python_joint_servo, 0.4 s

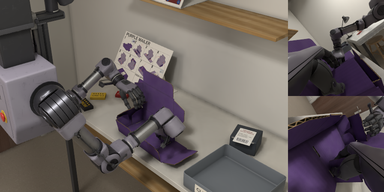R joints 24 -5 84 39 -85 -97, 590 -109 778, 45 12 -89, -9 99 8, 6, tips 16 45 123, 21 58 124, 5 73 122, -13 70 122, -33 72 109. L joints 29 4 91 70 -98 -61, 546 90 889, 4 -47 -88, -7 88 -47, 54, tips 15 -14 124, 24 -83 125, 5 -83 125, -14 -82 121, -36 -83 110. Torso joints 559. Base. Camera -386 -1232 1872, 52 69 -50, 79 -61 -2
right.servo_j([0.420, -0.084, 1.471, 0.681, -1.485, -1.701])
right.gripper.move(0.006)
right.move_thumb(0.016, 0.045, 0.123)
right.move_index(0.021, 0.058, 0.124)
right.move_middle(0.005, 0.073, 0.122)
right.move_ring(-0.013, 0.070, 0.122)
right.move_little(-0.033, 0.072, 0.109)
left.servo_j([0.503, 0.071, 1.581, 1.221, -1.708, -1.069])
left.gripper.move(0.054)
left.move_thumb(0.015, -0.014, 0.124)
left.move_index(0.024, -0.083, 0.125)
left.move_middle(0.005, -0.083, 0.125)
left.move_ring(-0.014, -0.082, 0.121)
left.move_little(-0.036, -0.083, 0.110)
torso.move(0.559)
base.move(0.000, 0.000, 0.000)

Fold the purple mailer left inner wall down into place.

right.servo_j([0.420, -0.085, 1.448, 0.675, -1.477, -1.713])
right.gripper.move(0.000)
right.move_thumb(0.018, 0.060, 0.116)
right.move_index(0.020, 0.040, 0.116)
right.move_little(-0.033, 0.073, 0.109)
left.servo_j([0.493, 0.023, 1.579, 1.202, -1.690, -1.072])
left.move_thumb(0.016, -0.014, 0.125)
left.move_ring(-0.014, -0.083, 0.121)
left.move_little(-0.035, -0.083, 0.110)
